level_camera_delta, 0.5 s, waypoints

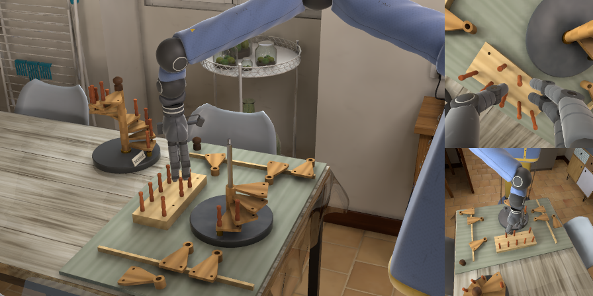R -154 851 1507, 1 100 0, 21 0 -98, 40, tips 0 -32 177, 15 30 178, -15 30 178. Base. Camera 1735, -1 46 89, 100 3 0

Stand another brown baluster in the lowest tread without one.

R498506499500500501497t500504500i500497500m500496500 B500500500
